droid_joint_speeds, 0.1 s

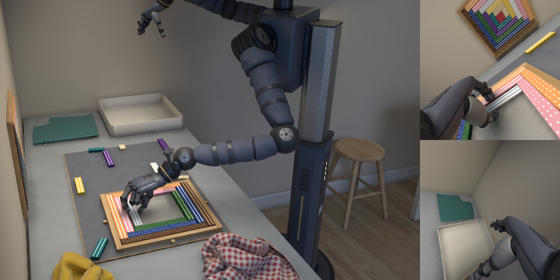R joints 95 12 -71 80 -123 95 -119, 622 4 430, 0 0 -100, 100 0 0, 96, tips 15 -12 123, 21 106 124, 4 106 125, -13 107 122, -28 104 102. L joints -40 22 41 102 8 -31 38, 256 647 36, 21 27 -94, -61 -71 -34, 26, tips 14 -25 125, 24 -67 125, 7 -66 126, -10 -40 63, -22 -40 57. Torso joints 782. Base. Camera -517 1609 804, 43 -81 -40, -88 -47 1

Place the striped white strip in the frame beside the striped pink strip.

[0.00, 0.00, 0.00, -0.01, 0.00, -0.01, -0.01, 0.00, 0.000, 0.000, 0.000, 0.000, 0.000, 0.000, 0.000, 0.000, 0.000, 0.000, 0.000, 0.000, 0.000, 0.000, 0.000, 0.01, 0.00, 0.00, 0.01, -0.01, -0.01, 0.00, 0.68, 0.000, 0.000, 0.000, 0.000, 0.000, 0.000, 0.000, 0.000, 0.000, 0.001, 0.002, 0.015, -0.003, -0.001, 0.017, 0.000, 0.000, 0.000, 0.00]
